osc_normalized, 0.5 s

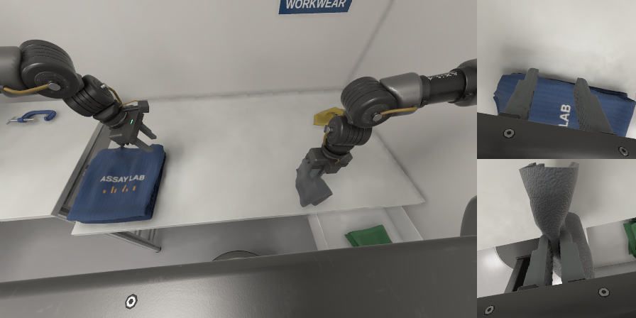R 396 -295 937, -1 1 -100, 0 -100 -1, 10. L 529 257 1002, 11 -27 -96, -99 8 -14, 41. Base. Head -5 55. Camera 122 -7 1453, 57 -5 -82, -9 -100 0

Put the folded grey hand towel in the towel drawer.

[-0.254, -0.529, -0.001, 0.000, 0.000, 0.000, 0.90, 0.000, 0.000, 0.000, 0.000, 0.000, 0.000, 0.26, 0.000, 0.000, 0.000, 0.000, 0.000]
